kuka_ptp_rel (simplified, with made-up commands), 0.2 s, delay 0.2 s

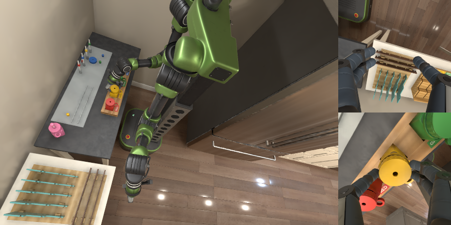R joints -39 -12 114 6 -65 170, 355 12 960, -3 -4 -100, -67 -74 5, 55, tips 0 -36 145, 12 35 146, -12 36 147. L joints 81 5 129 -14 -96 -165, 117 631 1151, 0 0 -100, -22 97 0, 70, tips 0 44 146, 12 -43 147, -12 -43 147. Torso joints 788. Base. Camera 213 655 2012, -24 -46 -85, -94 -13 33

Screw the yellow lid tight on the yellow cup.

R: PTP_REL {A1 3.28, A2 2.22, A3 -2.07, A4 12.14, A5 -10.25, A6 -24.10}
R: GRIP(61.0)
L: GRIP(70.1)
